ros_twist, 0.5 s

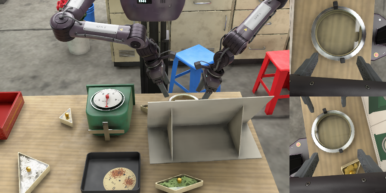R 355 64 110, 4 39 -92, 100 -5 2, 85. L 344 214 58, 1 -37 -93, -100 -4 0, 85. Base. Camera 1430 38 921, -78 -5 -62, -4 100 -3

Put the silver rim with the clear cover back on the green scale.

right_twist: {linear: {x: -0.009, y: 0.023, z: -0.093}, angular: {x: -0.05, y: 0.04, z: 0.17}}
right_gripper: {position: 0.085}
left_twist: {linear: {x: 0.000, y: 0.000, z: 0.000}, angular: {x: 0.00, y: 0.00, z: 0.00}}
left_gripper: {position: 0.085}
cmd_vel: {linear: {x: 0.000, y: 0.000}, angular: {z: 0.000}}
